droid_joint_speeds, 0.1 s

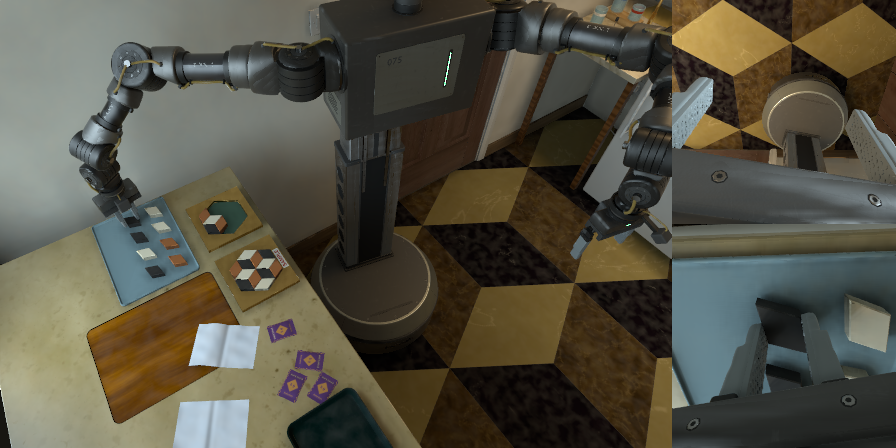R joints 88 121 -135 69 -46 16 21, -60 -780 28, 0 0 -100, -40 92 0, 29. L joints 105 31 -114 90 -73 13 148, 571 272 205, 0 0 -100, 0 -100 0, 110. Torso joints 890. Base. Camera 947 -482 1108, -57 19 -80, 34 94 -2

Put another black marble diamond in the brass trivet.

[-0.13, 0.03, 0.15, 0.08, -0.04, 0.00, 0.02, 0.83, 0.00, 0.00, 0.00, 0.00, 0.00, 0.00, 0.00, 0.00, 0.001, 0.000, 0.000, 0.00]
